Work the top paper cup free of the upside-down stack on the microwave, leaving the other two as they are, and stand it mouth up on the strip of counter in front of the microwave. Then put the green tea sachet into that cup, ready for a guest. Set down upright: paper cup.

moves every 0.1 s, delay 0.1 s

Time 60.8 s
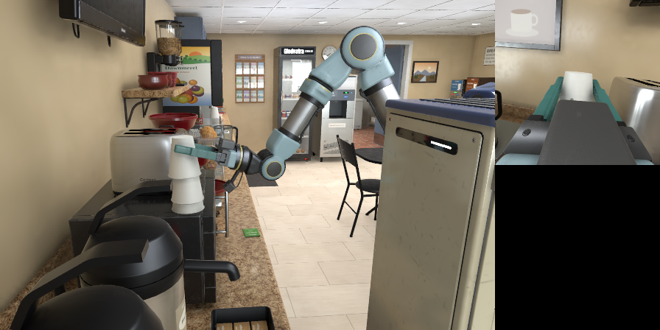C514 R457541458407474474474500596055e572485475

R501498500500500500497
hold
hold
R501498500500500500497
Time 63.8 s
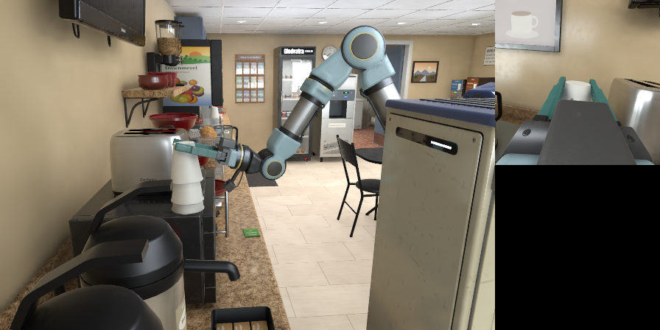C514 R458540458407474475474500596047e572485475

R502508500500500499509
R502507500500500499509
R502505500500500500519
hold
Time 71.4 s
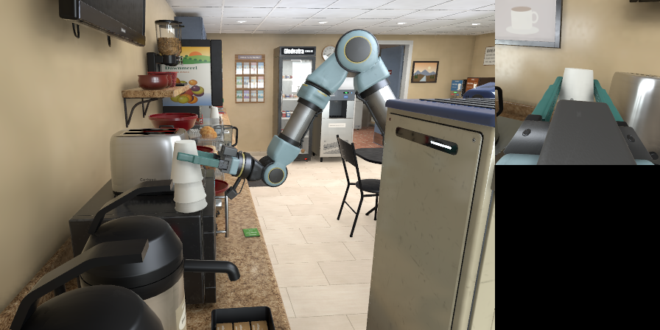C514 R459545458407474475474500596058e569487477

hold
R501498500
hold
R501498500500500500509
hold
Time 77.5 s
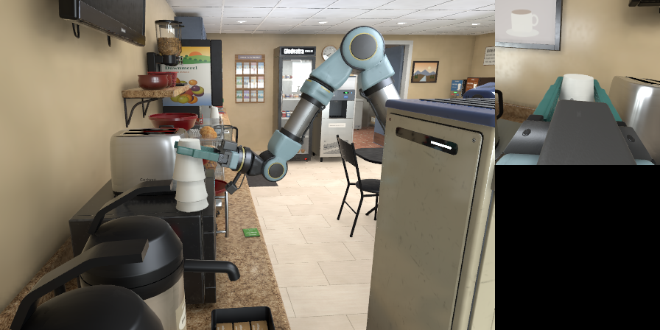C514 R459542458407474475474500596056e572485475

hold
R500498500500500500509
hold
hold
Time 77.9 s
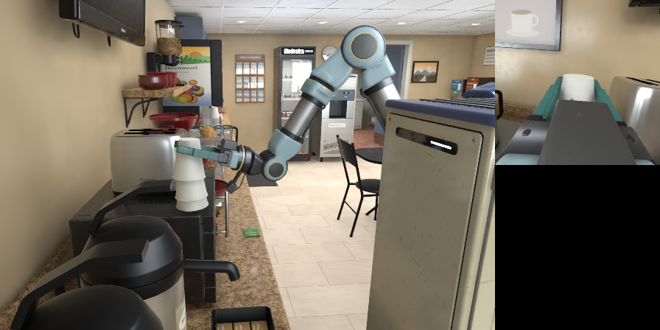C514 R459541458407474475474500596057e572485475

R501499500500500500509
hold
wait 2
R500499500500500500509
hold
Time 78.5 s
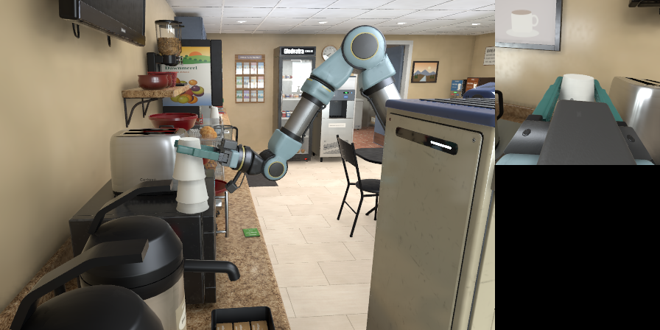C514 R459541458407474475474500596057e573485475

R500499500
R499499500
hold
R499499500500500500497
R499499500500500500509
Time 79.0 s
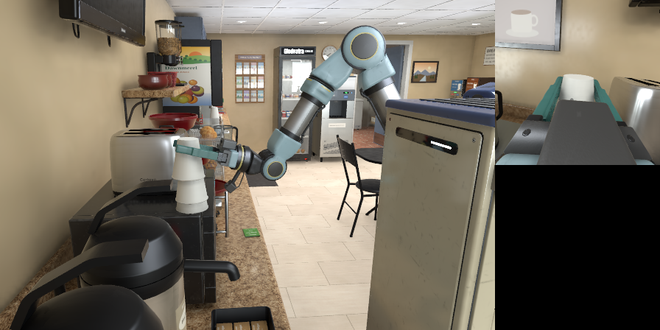C514 R458541458407474475474500596057e572485475

R499500500
hold
R499499500
hold
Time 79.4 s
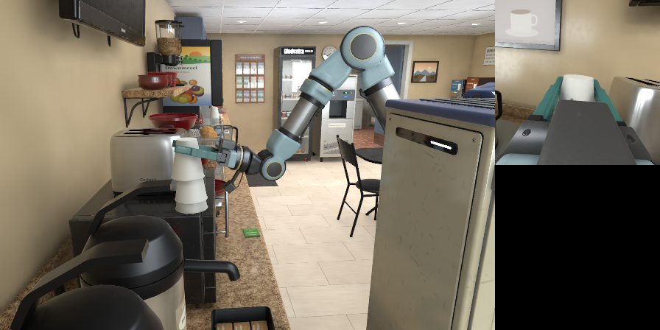C514 R458541458407474475474500596056e572485475

R499499500500500500497
R499499500500500500509
hold
R499499499
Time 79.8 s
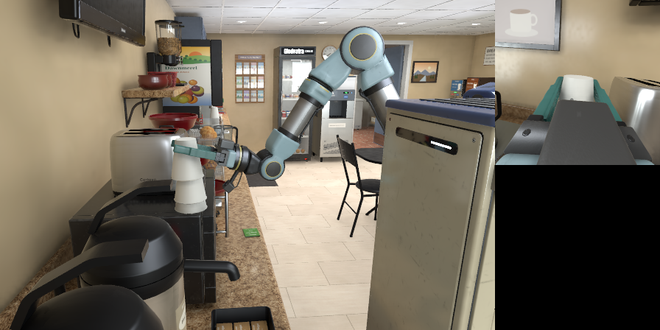C514 R457541458407474475474500596055e572485475

hold
hold
R500499500
R500499500500500500497
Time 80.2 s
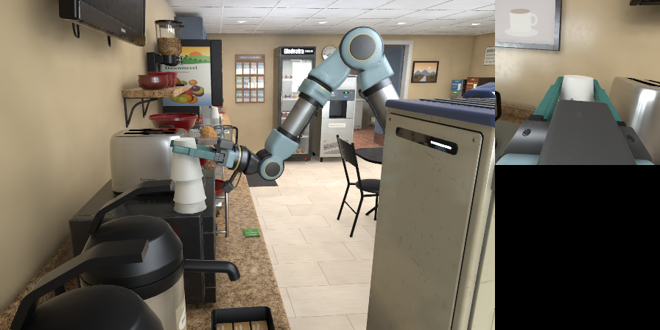C514 R456541458407474475474500596055e571486475

R500499500500500500509
hold
R501499501500500501497
R501500501500500501509
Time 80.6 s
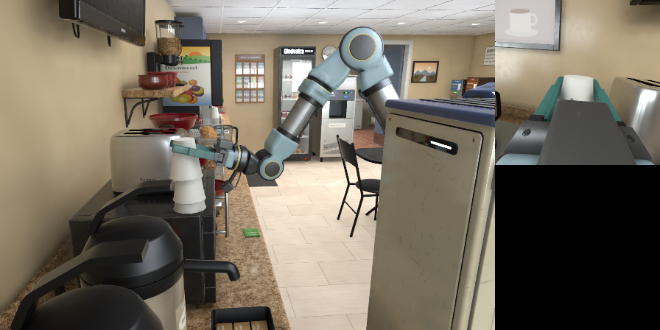C514 R456541458407474475474500596054e571486475

R501500500
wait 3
R500499500
hold
R501498500
hold
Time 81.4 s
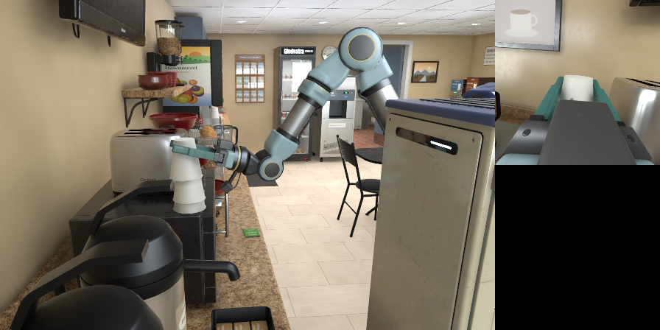C514 R456541458407474475474500596054e571486475

R501498500
hold
R500498500
hold
R501498500
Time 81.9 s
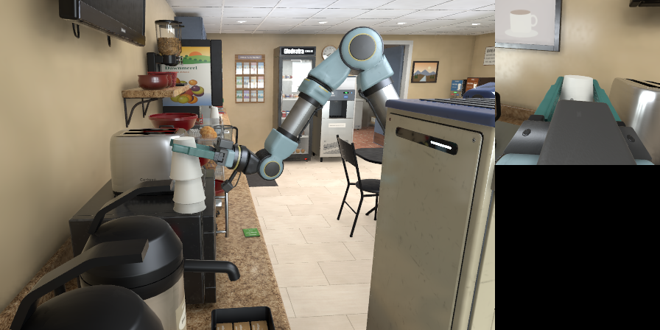C514 R456540458407474475474500597054e571486475

R501498500
hold
R500498500
hold
R501498500
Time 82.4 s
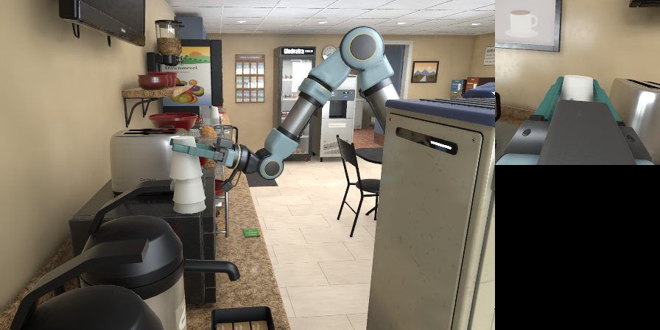C514 R456540458407474475474500596054e572485475

hold
R501498500
hold
R501498500
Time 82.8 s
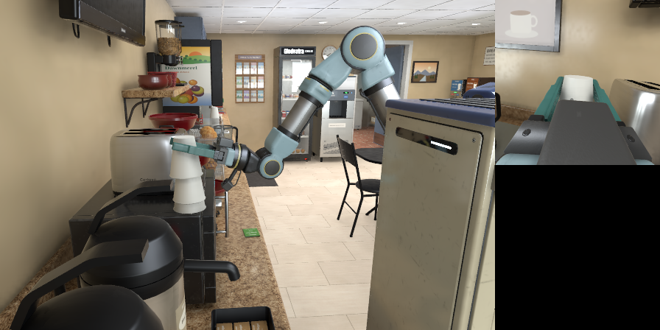C514 R456539458407474475474500596054e572485475

hold
R501498501
hold
R500498500
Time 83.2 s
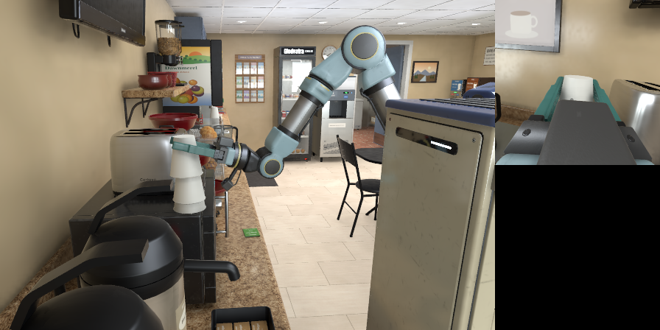C514 R456539458407474475474500596054e572485475

hold
hold
hold
R501498500
R501495500
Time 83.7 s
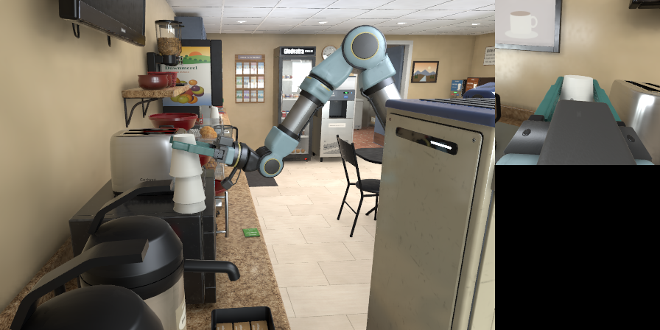C514 R456538458407474475474500596054e573485475

R501489500
R502483501499500499500
R506477503497499498500
R512475507493498497500
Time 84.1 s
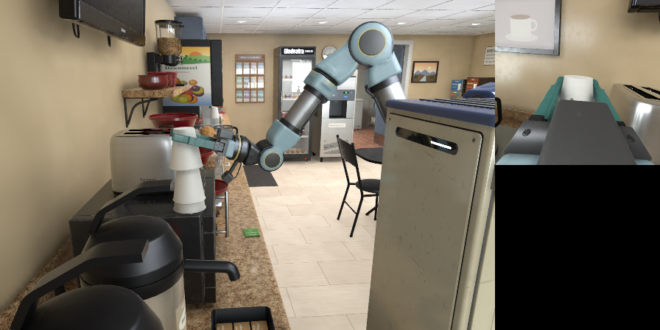C514 R457533458407474475473502596054e576483473

R522481513485496495500
R530492517477495492500
R532506520473494489500
R531519520470494486500
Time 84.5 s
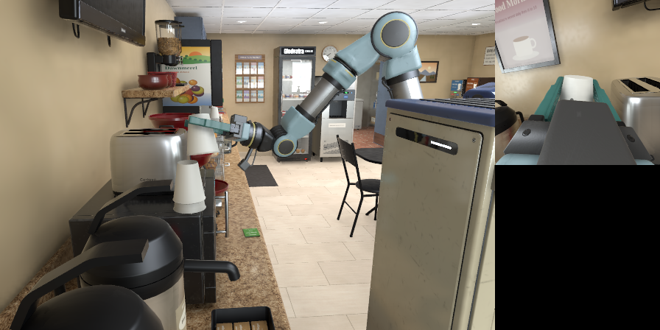C514 R467527464406476476469529590054e588478469

R527530519469494485500
R522536517469495485500
R517541516469495484500
R515544515469496483500
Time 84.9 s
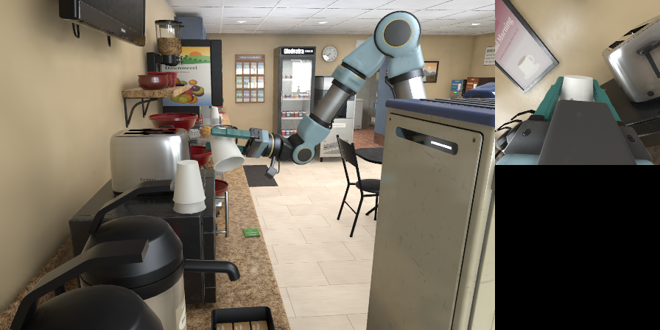C514 R478541472404485477474573563054e592477471

R513547513469497483500
R511548512469497484500
R510548512468498484500
R509549511468499484500
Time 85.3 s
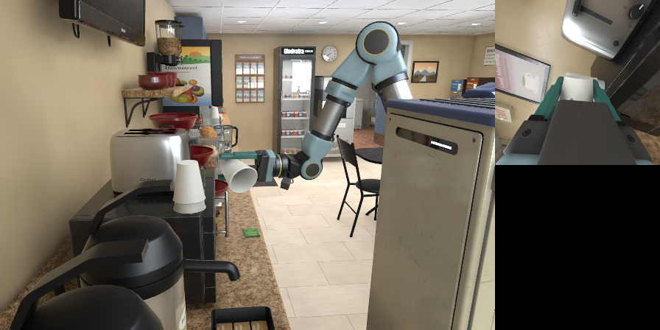C514 R484562477403497476492598520054e586482482

R508548509469499484500
R508548509469499484500
R508548509469500485500e481528536
R507548509469501485500
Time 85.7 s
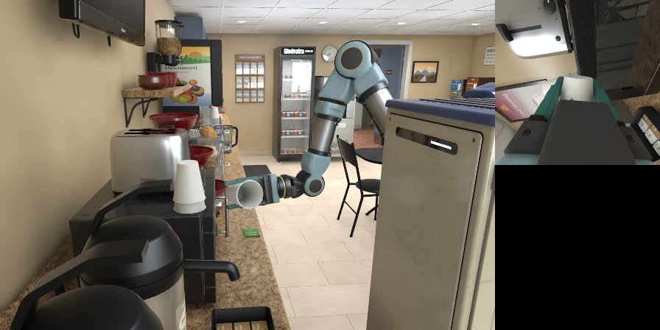C514 R488583482404507474514595471054e578491498

R506549508469502484500
R506549508469503484500
R507549508469503484500
R507549508469504484500
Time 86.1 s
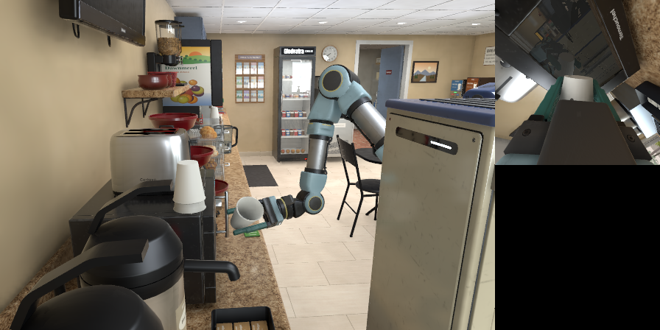C514 R490605485405515472531565431054e571506515

R507549507469504484500
R507549506470505484500e496541529
R507546506475505486500e497539524
R506541504480504489500e498537520
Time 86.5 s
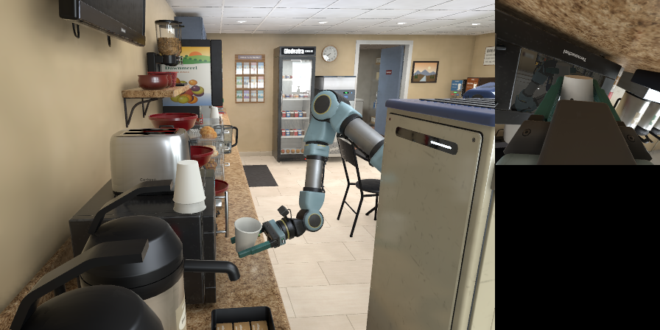C514 R494627488407522469535519408054e570525530

R504533502487503493500e497532514
R502525500494502497500e495525509
R501517500498501499500
R501511500
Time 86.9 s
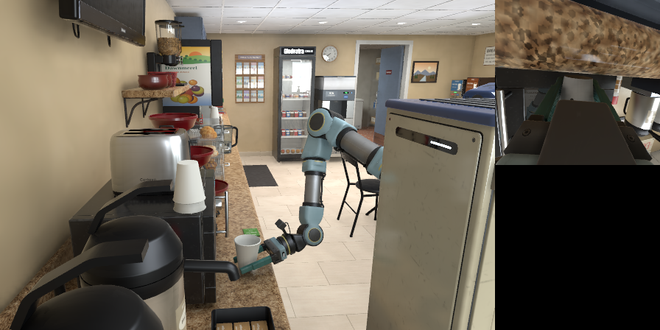C514 R495641489408525469532500405054e569540537

R501506500
R500502500
R500500500
hold
hold
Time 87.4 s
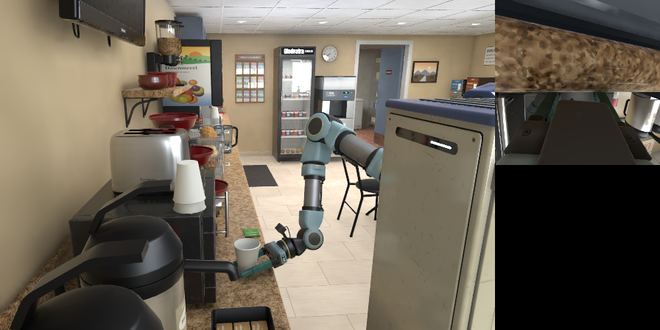C514 R495643489408525469532500405054e568543538

R500499499500500500526
hold
hold
hold
hold
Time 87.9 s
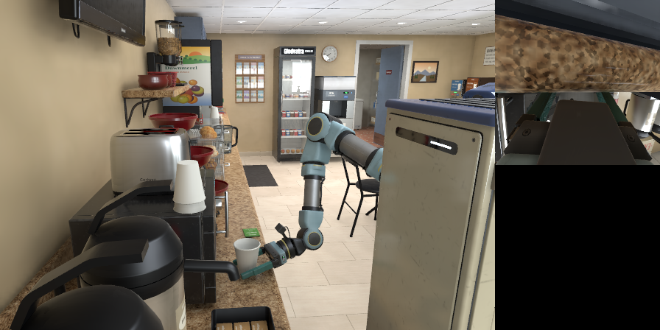C514 R495643489408525469532500405072e568543538

hold
hold
hold
R505499502
R510498504
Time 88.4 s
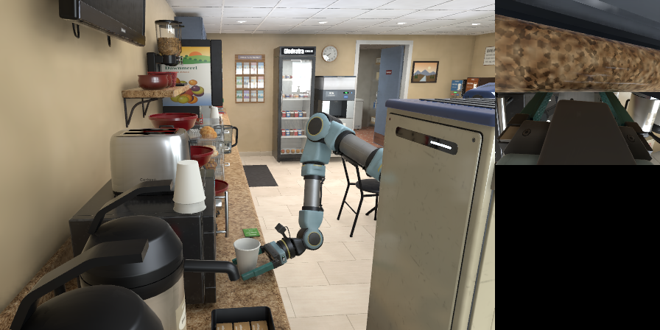C514 R495643489408525469532500405080e568543538

R517496507
R524494511500501499500
R529493519501505498500
R530492528502510497500
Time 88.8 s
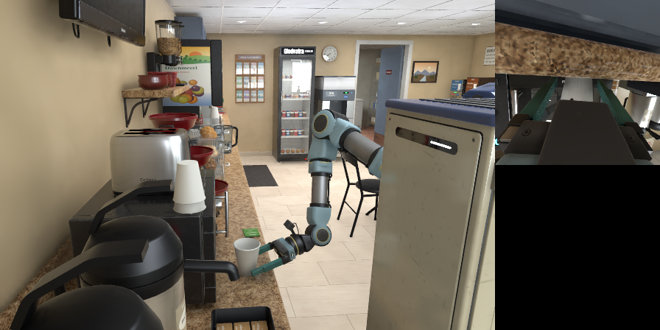C514 R504642493408526471530500405080e573541540

R525492537502517495500e521480501
R518492544501523493500e514477496
R507494546500527492500e504478491
R498496545500529491500
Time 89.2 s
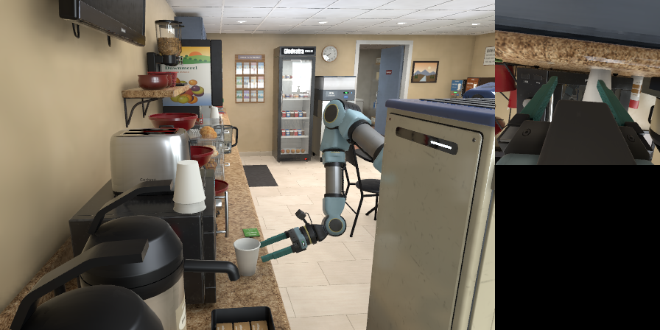C514 R513638510406534498502500400080e582532540

R491498542499530491500
R489499539498531492500e485487485
R488500537497531492500e486491487
R488500535496531493500
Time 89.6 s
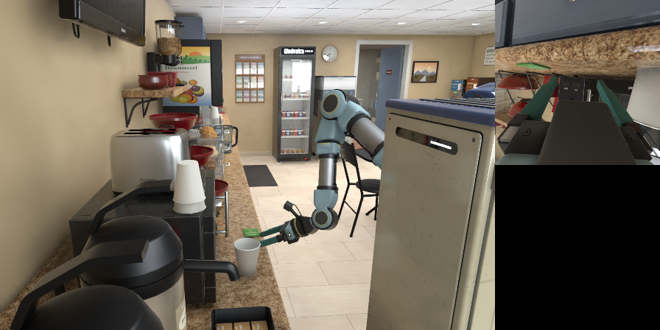C514 R511638528419546537458500409080e578525534

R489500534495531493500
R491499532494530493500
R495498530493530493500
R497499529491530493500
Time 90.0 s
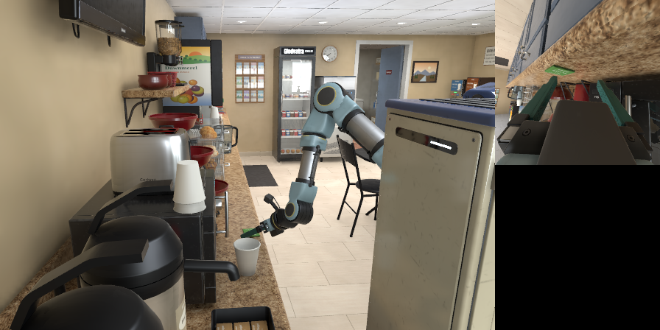C514 R507638544448558563423500437080e571520527

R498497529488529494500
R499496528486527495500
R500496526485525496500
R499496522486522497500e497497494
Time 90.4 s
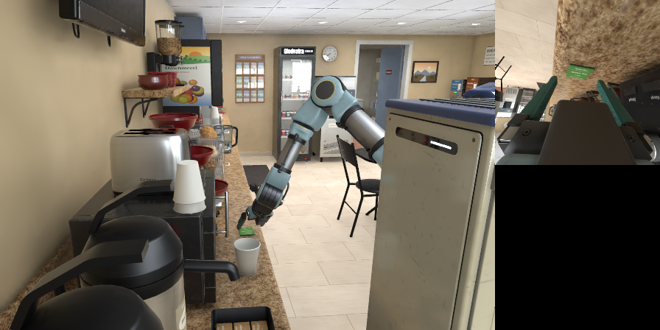C514 R506637556482573566403499474080e567515520

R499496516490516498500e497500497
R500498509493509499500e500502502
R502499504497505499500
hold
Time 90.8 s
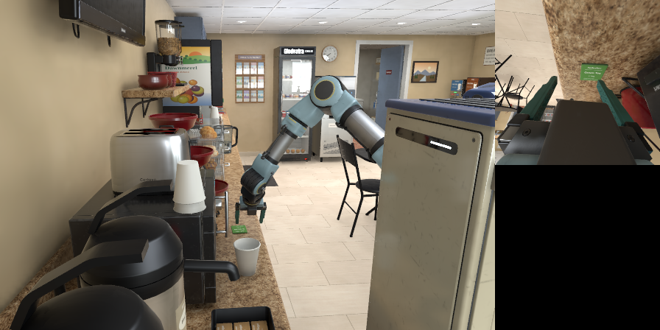C514 R506637563496582557400499494080e566515519

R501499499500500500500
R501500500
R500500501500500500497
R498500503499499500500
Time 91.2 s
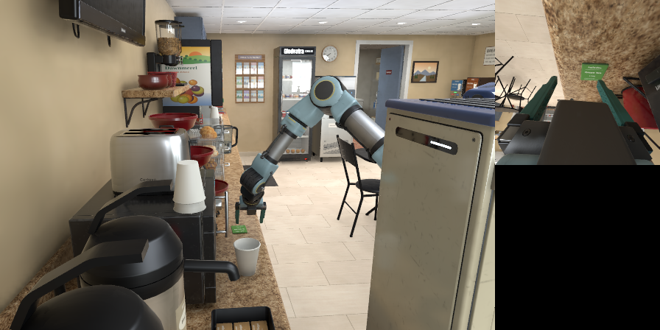C514 R506637563497582557400500495080e566515519

R495501505
R489504510498498500497
R483507514496496499500
R482508517496496499500
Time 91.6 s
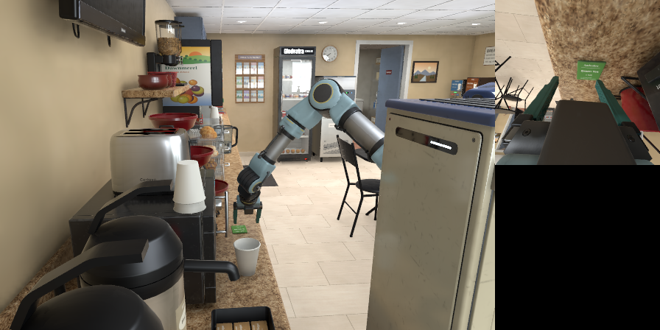C514 R503638566496584555400500492074e566517521

R483509516496496500500
R487510512497497500500
R492510509498498500500
R496509505
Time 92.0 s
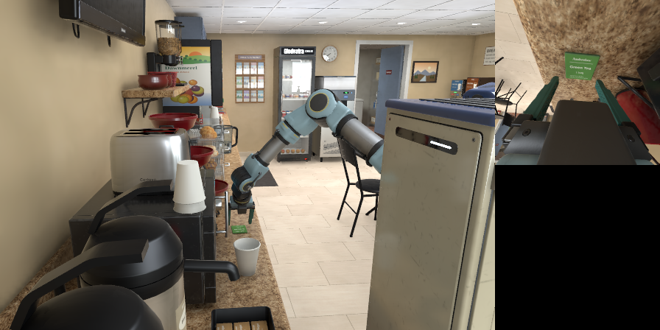C514 R496643573494587550401500487074e565525526

R500507502
R500505500
R500502500
hold
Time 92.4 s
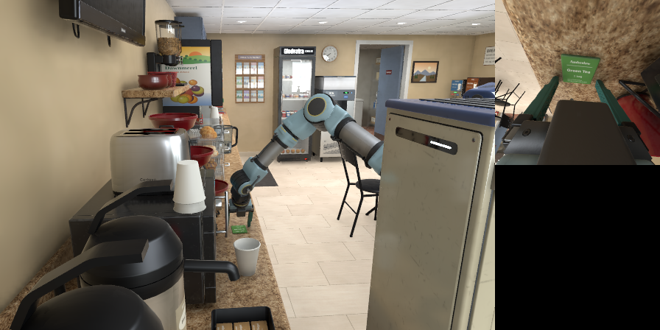C514 R495646574494587549401500487074e563528528

R501500500
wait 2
R501500500500500500497
hold
R500500500500500501497
hold
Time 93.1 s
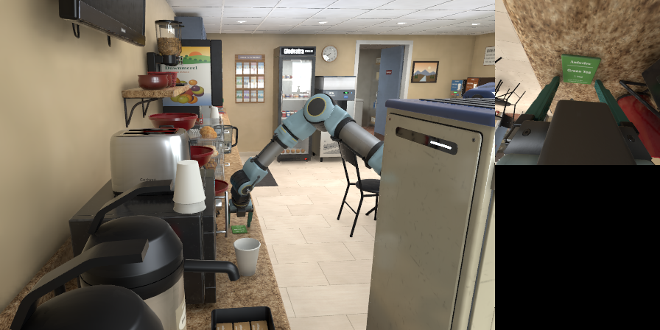C514 R496646574494587549401501487068e563528528

R499500500500500501497
hold
R499500499500500500497
hold
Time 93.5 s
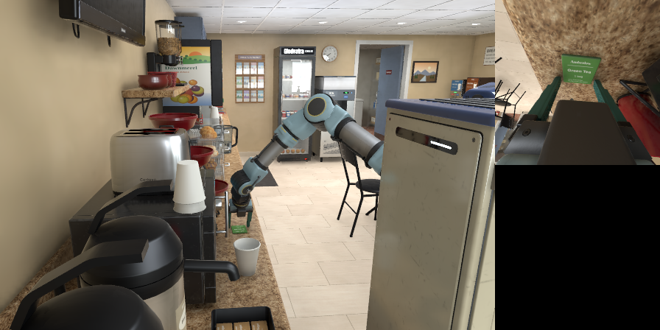C514 R496646574494587549401500487063e563528528

R499500499500499501497
hold
hold
R500500500500500501497
